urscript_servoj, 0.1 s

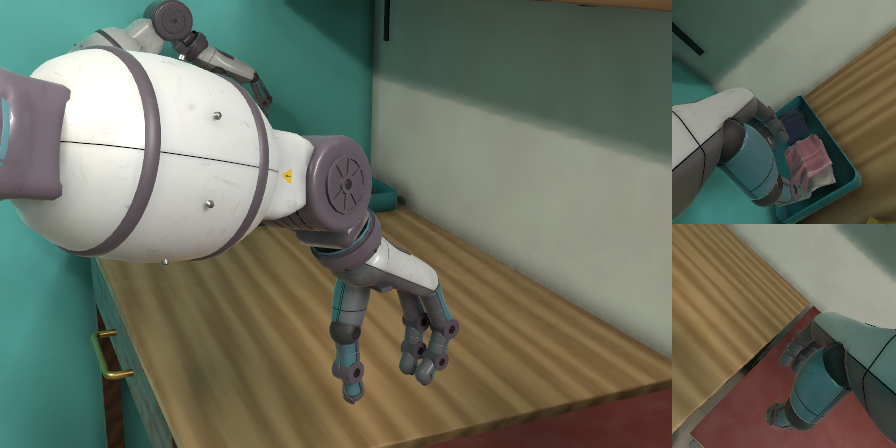R joints 41 79 -52 110 64 -38 15, 578 -438 138, -1 0 -100, 94 35 -1, 62, tips 21 17 154, 30 99 155, 6 99 154. L joints 22 29 22 106 31 -83 -10, 632 554 210, 10 8 -99, -99 -4 -11, 60, tips 21 -18 153, 30 -98 155, 6 -98 155. Torso joints 553. Base. Camera 288 -1158 543, 30 91 -30, 95 -31 1
servoj([0.7120, 1.3825, -0.9071, 1.9210, 1.1197, -0.6602, 0.2587]) # right
rq_move(123) # right
set_thumb([0.021, 0.017, 0.154]) # right
set_index([0.030, 0.099, 0.155]) # right
set_middle([0.006, 0.099, 0.154]) # right
servoj([0.3773, 0.5056, 0.3848, 1.8576, 0.5380, -1.4433, -0.1824]) # left
rq_move(127) # left
set_thumb([0.021, -0.018, 0.153]) # left
set_index([0.030, -0.098, 0.155]) # left
set_middle([0.006, -0.098, 0.155]) # left
set_torso([0.553])
set_base([0.000, 0.000, 0.0000])

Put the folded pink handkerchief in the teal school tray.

servoj([0.7139, 1.3837, -0.9055, 1.9229, 1.1191, -0.6612, 0.2598]) # right
servoj([0.3846, 0.5188, 0.3987, 1.9304, 0.5645, -1.5217, -0.1549]) # left
rq_move(126) # left
set_base([0.000, 0.000, -0.0001])
